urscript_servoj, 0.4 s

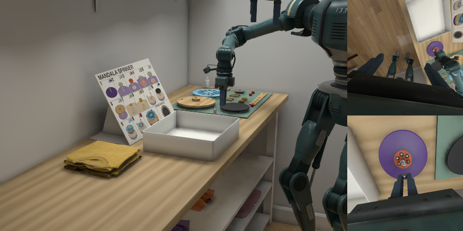R joints 58 50 -74 98 -112 85 98, 455 -251 97, 0 -1 -100, -78 -62 1, 12. L joints 128 9 -110 62 -51 97 -132, 507 51 478, 0 0 -100, 0 -100 0, 110. Torso joints 445. Base. Camera 1766 1500 668, -50 -82 -28, -86 52 0
servoj([1.0184, 0.8658, -1.2902, 1.7133, -1.9498, 1.4793, 1.7179]) # right
rq_move(228) # right
servoj([2.2344, 0.1649, -1.9243, 1.0813, -0.8963, 1.6989, -2.3003]) # left
rq_move(0) # left
set_torso([0.445])
set_base([0.000, 0.000, 0.0000])

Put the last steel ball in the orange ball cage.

servoj([1.0153, 0.8672, -1.2903, 1.7014, -1.9501, 1.4719, 1.7064]) # right
rq_move(255) # right
set_base([0.000, 0.000, 0.0001])
